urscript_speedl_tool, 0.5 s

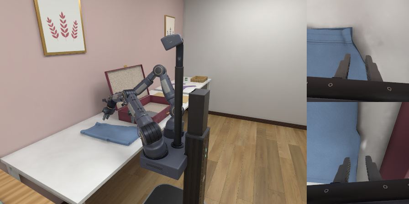R -182 646 1469, 2 100 5, 25 -5 97, 31. L -439 642 1522, -45 88 16, 54 12 83, 30. Base. Camera 1501, -1 31 95, 100 2 0

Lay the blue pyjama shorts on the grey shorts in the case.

speedl(in_tool([0.015, -0.004, -0.051, 0.02, 0.00, -0.45]), a=5) # right
rq_move(184) # right
speedl(in_tool([-0.032, -0.051, -0.062, -0.10, -0.15, 0.35]), a=5) # left
rq_move(186) # left
set_base([0.000, 0.000, 0.000])
